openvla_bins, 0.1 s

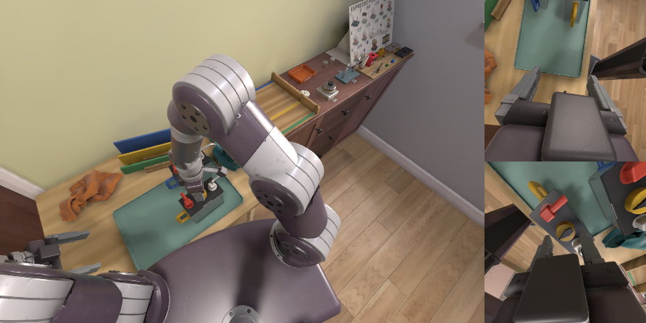R -147 97 720, -1 52 86, -19 -84 51, 54. L -424 247 581, 49 10 87, 60 69 -42, 94. Base. Camera 1754, 0 -53 -85

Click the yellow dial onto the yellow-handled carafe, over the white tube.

128 130 130 128 128 128 146 128 128 128 128 128 128 255 128 128 128
